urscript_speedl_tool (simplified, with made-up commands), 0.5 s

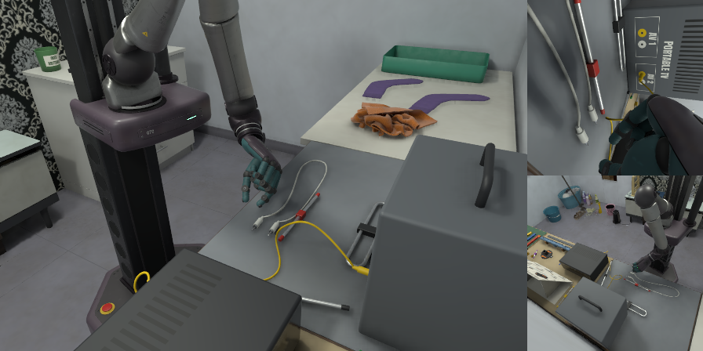R -29 463 670, -36 68 -64, 87 -1 -49, 10, tips 15 29 124, 16 64 126, 7 44 75, -10 40 66, -22 39 59. Base. Camera 522, -1 52 86, 100 2 0

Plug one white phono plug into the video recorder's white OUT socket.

speedl(in_tool([-0.001, -0.001, 0.002, 0.00, 0.00, 0.00]), a=5)
rq_move(229)
set_thumb([0.000, 0.000, 0.000])
set_index([0.000, 0.000, 0.000])
set_middle([0.000, 0.000, 0.000])
set_ring([0.000, 0.000, 0.000])
set_little([0.000, 0.000, 0.000])
set_base([0.000, 0.000, 0.000])
